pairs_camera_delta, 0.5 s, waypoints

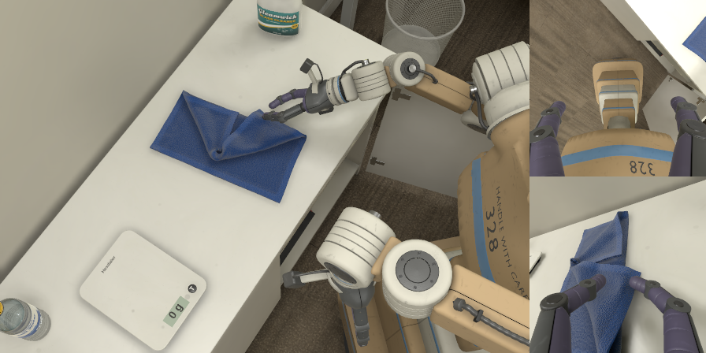R 16 -147 1362, -84 19 50, 30 -60 74, 28, tips 0 -23 146, 0 22 146. L 122 160 885, 10 35 93, -20 -91 37, 126, tips 0 75 146, 0 -74 147. Camera 1996, -3 -37 -93

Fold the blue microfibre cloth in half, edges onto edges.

R: position x=+23 y=+21 z=+19 rotation rx=-1.4 ry=-0.3 rz=-0.5 grip=+1 thumb thumb_x=+0 thumb_y=-1 thumb_z=+0 index index_x=+0 index_y=+0 index_z=+0 | L: position x=+0 y=+0 z=+0
